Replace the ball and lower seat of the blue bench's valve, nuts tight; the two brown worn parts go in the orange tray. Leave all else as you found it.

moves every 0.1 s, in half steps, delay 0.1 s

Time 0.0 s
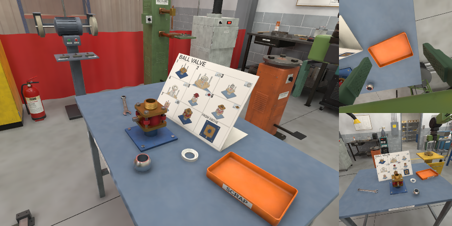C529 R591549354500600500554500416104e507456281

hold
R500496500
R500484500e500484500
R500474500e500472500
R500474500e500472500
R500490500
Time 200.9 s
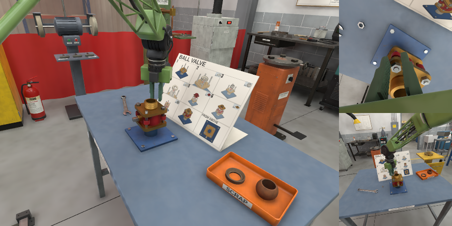C529 R489589430500600499597500478021e458475331

R482498453
R493500448
R505498472
R518502509
R518500537
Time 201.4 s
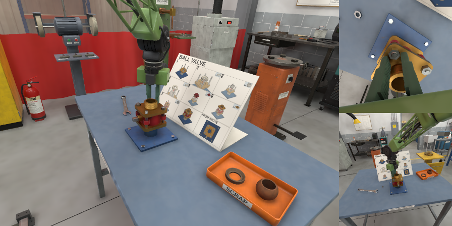C529 R488589423500600500597500478022e458470327

R506500539
R494502524
R482500491
R483500464
R492500460
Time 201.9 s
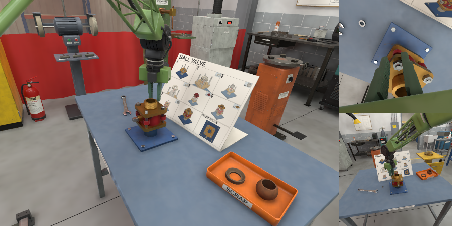C529 R487589427500600500597500478022e457471328

R508500478
R518502509
R517500536
R508502538
R494502524
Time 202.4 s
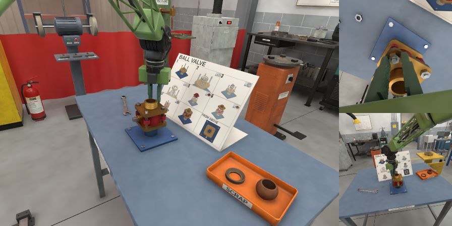C529 R488588427500600500598500478023e458473329

R485500492
R483500464
R492498460
R506500476
R518500509
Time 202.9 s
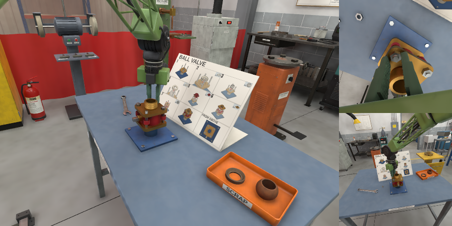C529 R487589423500600500597500478021e457469326

R518500537
R508502540
R494504524
R490502501
R496498483
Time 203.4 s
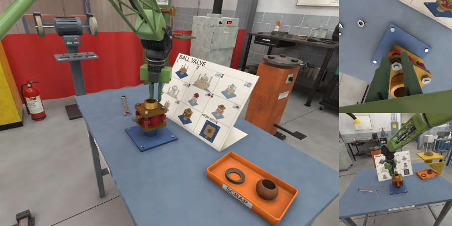C529 R488589429500600499597500478022e458474330

R500498479
hold
hold
R500502500
hold
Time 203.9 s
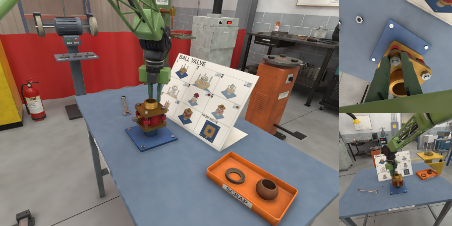C529 R488588426500600500597500478021e458471328

R500500500500476500500
R500500500500442500500
R500500500500422500500
R500500500500416500500
R500500500500416500500
